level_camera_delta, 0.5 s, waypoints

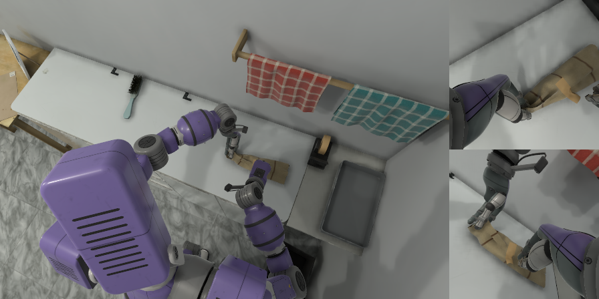R 43 1102 325, 7 98 16, 39 -18 90, 0, tips 14 40 124, 21 50 125, 4 49 125, -13 51 122. L -62 1126 412, -15 70 -69, -29 -70 -65, 0, tips 15 -36 126, 22 -49 125, 4 -48 126, -13 -47 122. Base. Camera 1965, -8 93 36, 100 8 0

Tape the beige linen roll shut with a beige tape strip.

R500500500t501504499i499497499m500499500r500500500 L500496501500500500500t500488497i499505498m500504498 B500500500
